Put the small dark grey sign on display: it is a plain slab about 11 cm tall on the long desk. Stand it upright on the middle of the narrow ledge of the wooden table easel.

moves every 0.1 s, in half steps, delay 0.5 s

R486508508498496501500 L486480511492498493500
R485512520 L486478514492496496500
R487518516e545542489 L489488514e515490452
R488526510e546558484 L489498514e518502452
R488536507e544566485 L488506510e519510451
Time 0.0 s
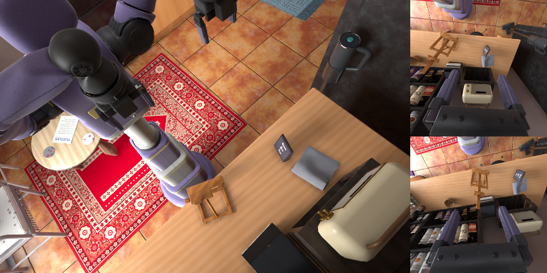C566 R447608307503600501580497560068e388570293 L491608355503600502579496562068e458575410

R488542507e543572486 L488514510e521518450
R486548508e541578487 L488524510493498495500e522524451
R488554510e540580486 L488532510e521526452
R489558512e538580487 L489536512e520526455
R489552512e535574490 L489528512e518524455
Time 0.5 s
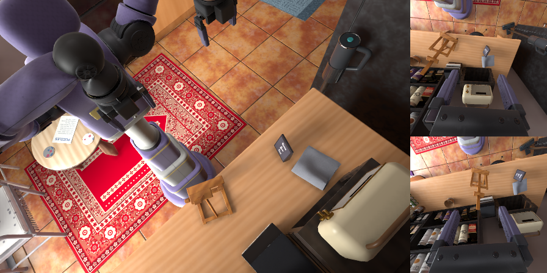C566 R447610308502600500579498562068e389574292 L491610356501600503578497562068e458578410

R489546509500496500500e531568493 L489522512e516520453
R489544509e529566495 L488522510493500495500e515518452
R489546509e532568495 L488524510e515518452
R489544509e533568496 L488522510e514518453
R491544508e530568496 L489526512e514520453
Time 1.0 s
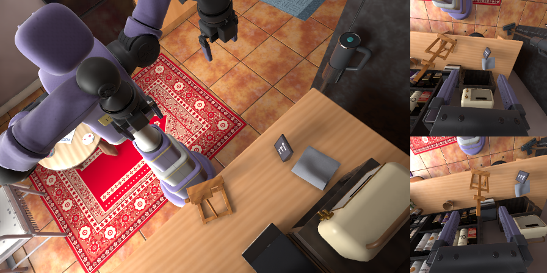C566 R447624308502600501579498562068e392589288 L491623356501600503578497563068e461590410

R491544508500498500500e529566497 L489526512e514520453
R492546509e529566497 L490528510e514520453
R492544509e529566497 L489526509495498497500e515518452
R491542508e529564497 L488524510e515516452
R492540506e527562499 L488524510e514516453
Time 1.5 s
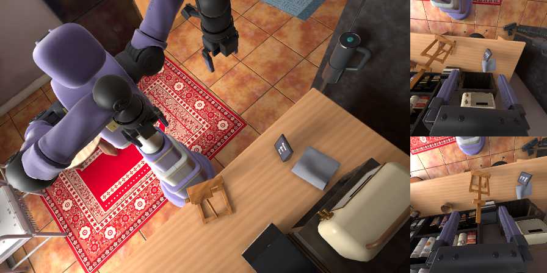C566 R447633308502600501578498562068e393602287 L491633355501600503578497562068e462602410

R492540506500500500500e527562499 L489526509e514516453
R492542506e526564497 L489528509e514518453
R493542508e526562497 L489528509e514518453
R493540508e524560498 L490526510e514516453
R492540506e524562498 L490528510e514516453
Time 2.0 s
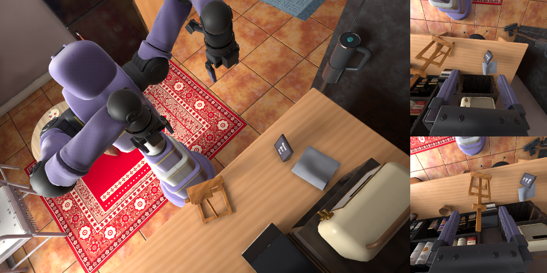C566 R447646308502600501578498562068e395615286 L491645356501600503578497562068e462614410

R492542506e523564497 L489530509496498498500e514518453
R493542508e524564498 L489530509e514518453
R495542507e524564498 L489532509e515520455
R494542505502500499500e523564497 L489534509e515520455
R494540505e522562498 L490530510e515518455
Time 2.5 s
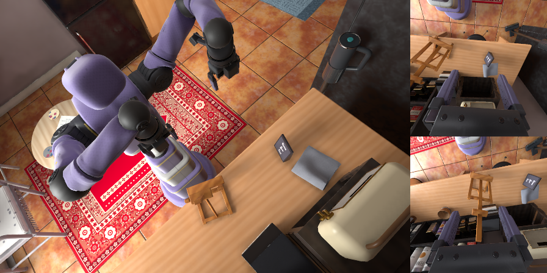C566 R447656308502600500579498562068e396627285 L491656356501600503578497562068e463625410

R493538508e523560500 L492530509496500498500e515518455
R493538508e524562498 L491530508e514518453
R494538505e524562498 L489530509e514518453
R494532505e521558501 L489524509e511516453
R495524507e522550502 L489516509e511508453
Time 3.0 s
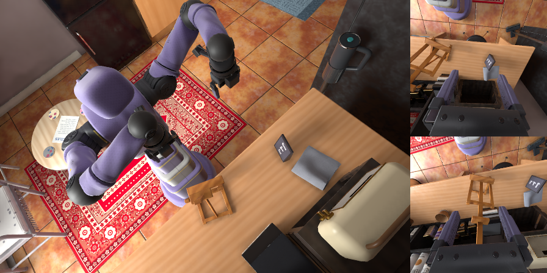C566 R447668308502600501579498562068e397640284 L491667356501600503578497563068e464637409

R493516508e521538501 L489508509e514496453
Re520526499
L491498508
hold
hold
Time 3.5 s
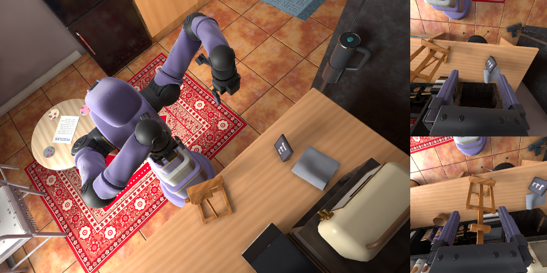C566 R447677308502600501579498562068e399652284 L491676356501600503578497562068e464648409

hold
L492496509497496500500
L500498510490484500500
L517502512476464502500
L539506517458442505500e517512492
L560510523446420510500e514522504
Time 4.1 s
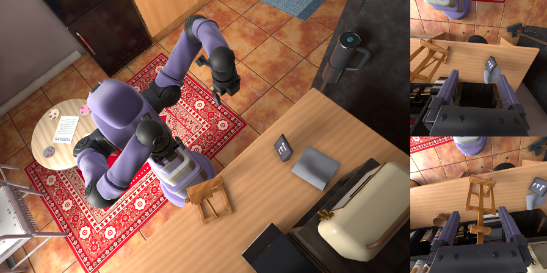C566 R447678308502600501579498562068e400655284 L491677356501600503578497562068e464650409

L577514525436400516500e515528509
L590530525432386527500e519534505
L594588534447374546500e532550495
L584650535467370560500e549574481
L575632507459378564500e559594471
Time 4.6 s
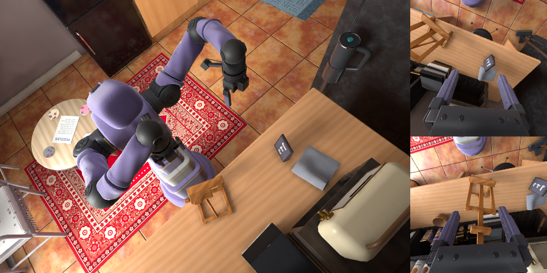C566 R446678308502600501579498562068e400655284 L499681356498599483553515583068e466655412

L563626483456388566500e564610458
L547648475467400568500
L531636462472412558500
L515624462482428548500e547612428
L503596462483442539500e538598426
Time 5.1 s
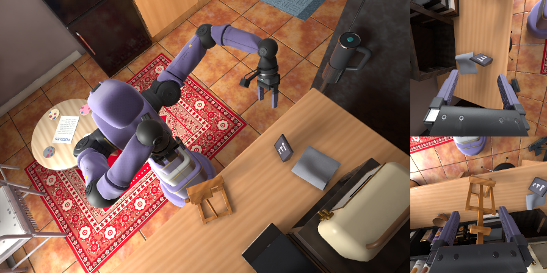C566 R447678308502600501579498562068e400655284 L527704359503580440442551563068e469669418

L498564463489458524500
L495548478494470515500
L492526491498484507500
L488510502498494501500
hold
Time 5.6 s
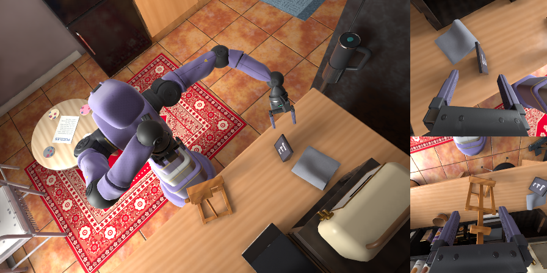C566 R447678308502600501579498562068e400655284 L543740351519571432402511484068e478689411

hold
hold
R494502505
L483500501
L480500501
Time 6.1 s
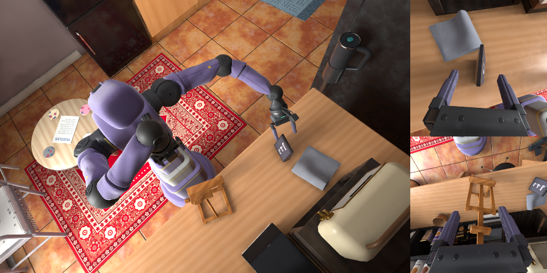C566 R447678308502600501579498562068e400655284 L544749346524571434406500465068e480696406

L480500501
L480500501
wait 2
L484504500499502498474
L483524488496502498500
L484544474496504498500
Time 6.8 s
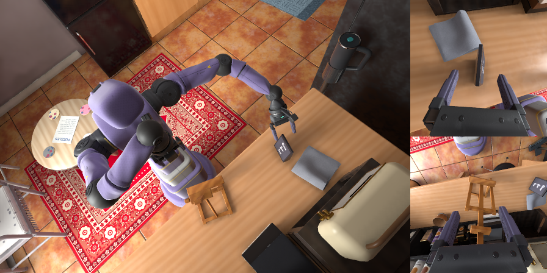C566 R447678308502600501579498562068e400655284 L544749346524571434406500465068e480695406

L485550463496504498500
L485540459496504498500
L480520472497504500500
L476504486
hold
